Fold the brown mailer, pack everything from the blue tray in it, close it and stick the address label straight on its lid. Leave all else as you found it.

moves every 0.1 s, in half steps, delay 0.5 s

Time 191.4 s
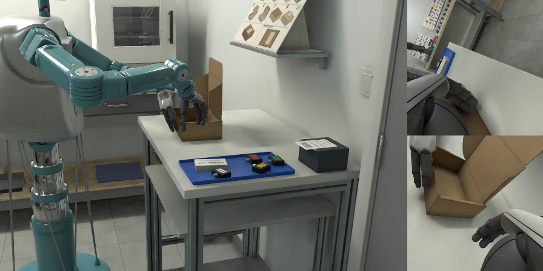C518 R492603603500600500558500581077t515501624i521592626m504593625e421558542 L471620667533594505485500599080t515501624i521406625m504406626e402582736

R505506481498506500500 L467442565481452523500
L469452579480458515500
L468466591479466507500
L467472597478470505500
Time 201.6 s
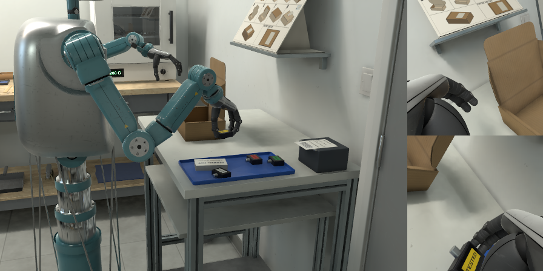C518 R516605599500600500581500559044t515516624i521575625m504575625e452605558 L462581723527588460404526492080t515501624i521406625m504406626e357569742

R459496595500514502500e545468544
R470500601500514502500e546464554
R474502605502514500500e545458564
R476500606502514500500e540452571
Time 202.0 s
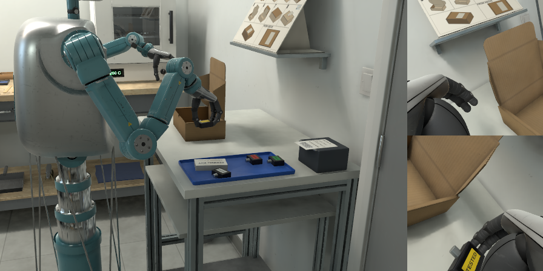C518 R500601615501600500586500551044t515516624i521575625m504575625e453605561 L462581723527588460404526492080t515501624i521406625m504406626e357569742

R480502606502514502500e533448576
R491508606502512502500e529442575
R501514605502510500500e524438571
R506516604502508500500e518434570
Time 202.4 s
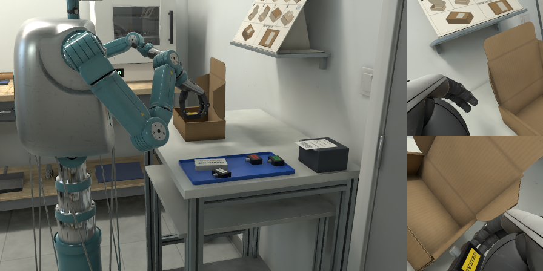C518 R490600635500600499590500543044t515516624i521575625m504575625e461599570 L462581723527588461404526492080t515501624i521406625m504406626e357569742

R510520604502506502500e510432571
R513530593502506502500e501436564
R511544577e495448553
R506570546e498472527
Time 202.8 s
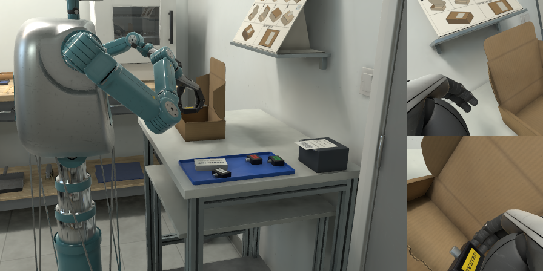C518 R487601658500600499594500533044t515516624i521575625m504575625e469587586 L462581723527588461404526492080t515501624i521406625m504406626e357569742

R502590516502500502500e501494506
R500574500e499506496
R500544498e497510494
R500518500t501527494
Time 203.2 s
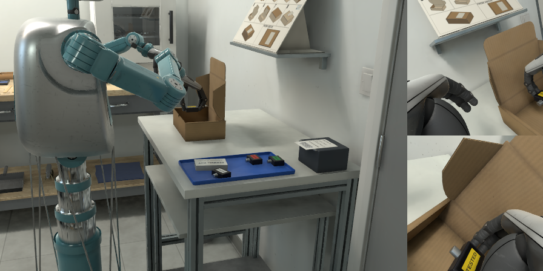C518 R490607681501600499596500527044t515516624i521575625m504575625e471570604 L462581723527588461404526492080t515501624i521406625m504406626e357569742

R500506500502500500500
hold
hold
Rt501520496i499487497m501492498
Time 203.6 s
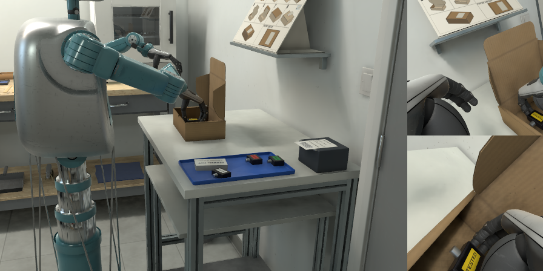C518 R490621685500600499596500526044t515516624i521575625m504575625e471570605 L462581723527588460404526492080t515501624i521406625m504406626e357569742

Rt500507499i500496499m500497499
Rt500499500i500501500m500501500
Rt500499500i500502500
Rt500499500i500502500m500502500
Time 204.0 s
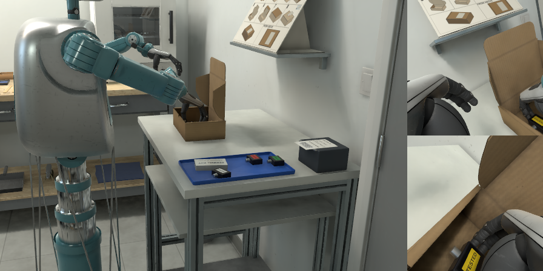C518 R490624685500600500596500526044t515516624i521575625m504575625e471571605 L462581723527588460404526492080t515501624i521406625m504406626e357569742

Rt500498500i500502500m500502500
Rt500495500i500505500m500506500
Rt500491500i500510500m500511500
Rt500489500i500513500m500513500
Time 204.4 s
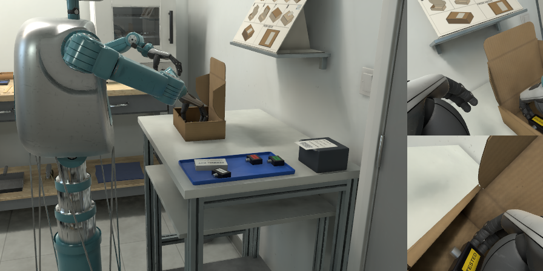C518 R490624685500600500596500526047t515514624i521576625m504576625e471571604 L462581723527588460404526492080t515501624i521406625m504406626e357569742

hold
Rt501496500
hold
hold
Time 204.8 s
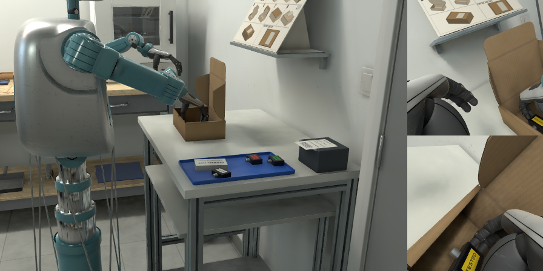C518 R490624685500600500596500526055t515511624i521580625m504581625e471571604 L462581723527588460404526492080t515501624i521406625m504406626e357569742

hold
R500498500
R500480500e508482501
R500454500e518462501
R500426500e523450503
R499412494498498500500e528438500
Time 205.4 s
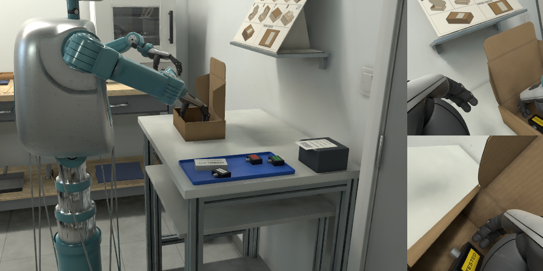C518 R490624685500600500596500526075t515501624i521592625m504592625e471571604 L462581723527588460404526492080t515501624i521406625m504406626e357569742

R495428464494492499500e539448474
R490454431490486497500e543472448
R488474411487482496500e543488431
R486480403487480496500e540488426
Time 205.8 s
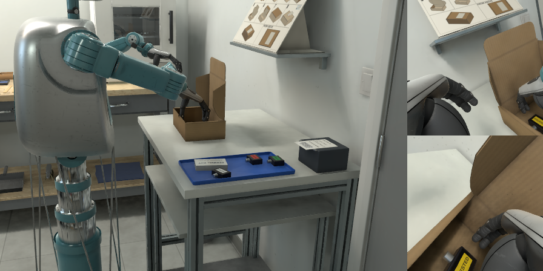C518 R490615685500600500596499526075t515501624i521592625m504592625e474564605 L462581723527588460404526492080t515501624i521406625m504406626e357569742

R488484401487478496500
R496486400487472496500
R508492398492464499500
R516498397496458501500
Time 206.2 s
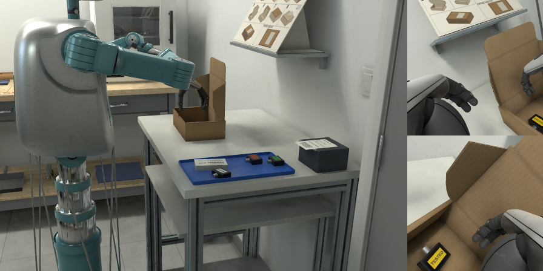C518 R489604675502600496594499533075t515501624i521592625m504592625e480557599 L462581723527588460404526492080t515501624i521406625m504406626e357569742

R520498396498456502500
R522498398498456502500
R525500402498456500500
R531504405500456500500
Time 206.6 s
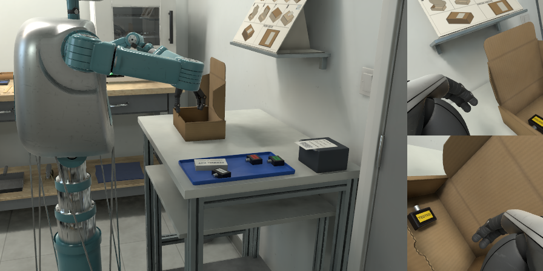C518 R487600654508599489586499551075t516501624i521592625m504592625e488555581 L462581723527588460404526492080t515501624i521406625m504406626e357569742

R551508418500456502500
R571514431498458502500
R584516440498458500500
R585516442500458500500
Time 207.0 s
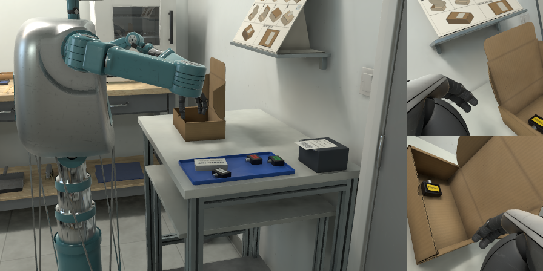C518 R491600632511599491565500576075t515501624i521592625m504592625e490553550 L462581723527588460404526492080t515501624i521406625m504406626e357569742

R584516440500458500500
R584516438500458498500
R584516440500458498500
R583516440500456500500
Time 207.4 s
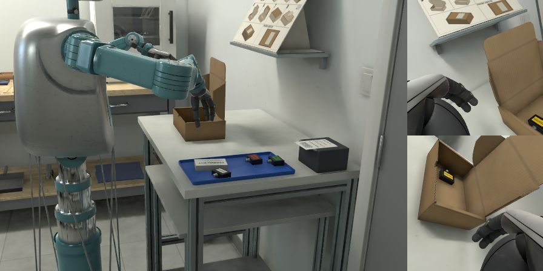C518 R503602615512599494538501592075t515501624i521592625m504592625e481549525 L462581723527588460404526492080t515501624i521406625m504406626e357569742

R583516440500456500500
R581516442500458500500
R566512454500466498500
R546510467500476498500
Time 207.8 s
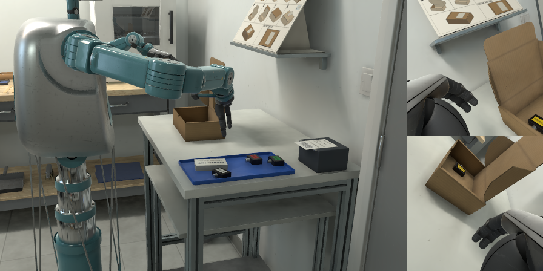C518 R521605602514599498508500600075t515501624i521592625m504592625e477547519 L462581723527588460404526492080t515501624i521406625m504406626e357569742

R524506481498488498500
R507502493498496498500
hold
hold
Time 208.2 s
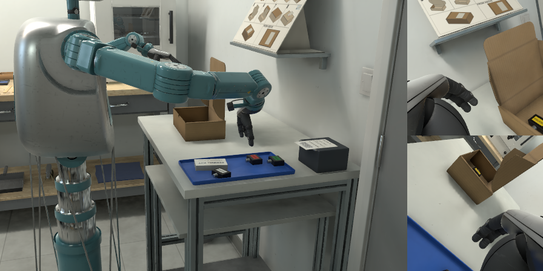C518 R539608589513599504478499597075t515501624i521592625m504592625e481551526 L462581723527588461404526492080t515501624i521406625m504406626e357569742

R502526500t500503500i500496500m500497500
R500552500t500505500i500494500m500495500e502516512
R500558500i500494500m500495500e502518514
R500550500t499505500i500494500m500495500
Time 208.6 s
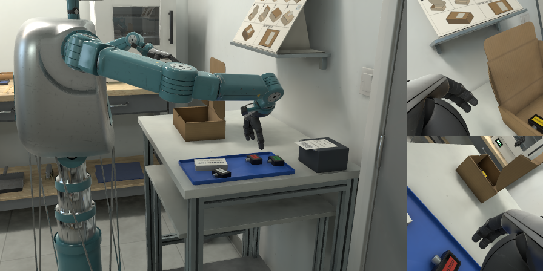C518 R543609586513599505470500595075t515501624i521592625m504592625e484552532 L462581723527588461404526492080t515501624i521406625m504406626e357569742

R500538500500500500500t499505500i500494500m500495500
R500524500i500494500m500495500
R500512500t500504500i500495500m500495500
R500504500t500504500i500495500m500495500
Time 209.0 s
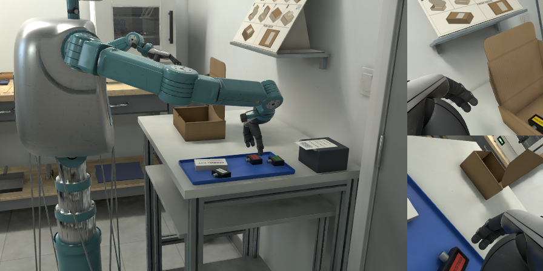C518 R543616586513599504470500595068t516505624i521587625m504588625e484554533 L462581723527588460404526492080t515501624i521406625m504406626e357569742

Rt500504500i500495500m500495500
Rt500504500i500495500m500495500
Rt500504500i500495500m500495500
Rt500499500i500501500m500495500
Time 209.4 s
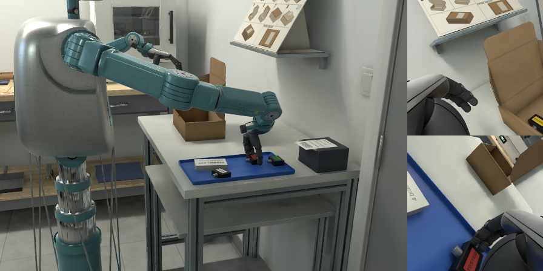C518 R543623586513599504470500595057t515510624i521581625m504583625e484558536 L462581723527588460404526492080t515501624i521406625m504406626e357569742

Rt500504500i500498500m500499500
Rt501515498i500492499m500497499
Rt502526495i499485497m500494498
Rt502527494i499484496m500492497
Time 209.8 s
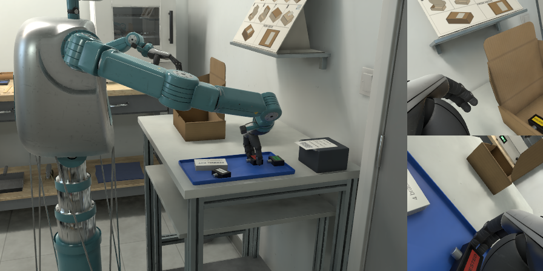C518 R543624586513599504470500595048t515513624i521576625m504577625e484558536 L462581723527588460404526492080t515501624i521406625m504406626e357569742

R500496500t502528494i499481496m500489497
R500478500t502527494
R498456502500502500500
R484442512500508500500
R465440525500516500500
